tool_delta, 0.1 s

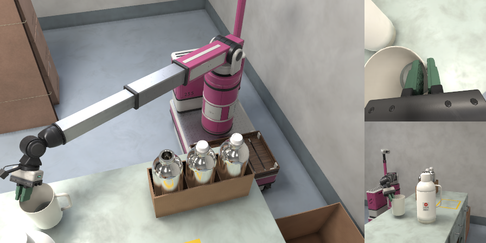R -567 1028 566, -21 68 -70, -95 3 31, 11. Camera 1997, 0 74 67, 100 0 0

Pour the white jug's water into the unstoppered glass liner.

R518478458498499498489
